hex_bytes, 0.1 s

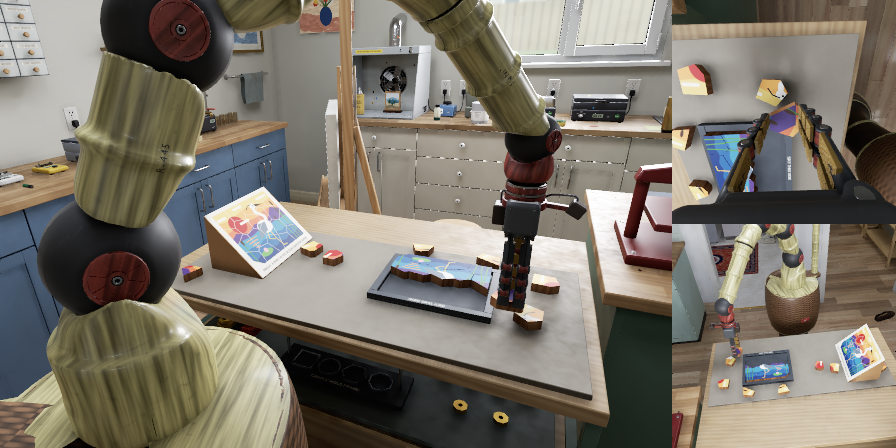R 311 417 679, 0 100 -1, -41 -1 -91, 46. Base. Camera 1359, -1 38 93, 100 3 0

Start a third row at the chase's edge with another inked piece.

75D70B8067FA80B683B66800800800
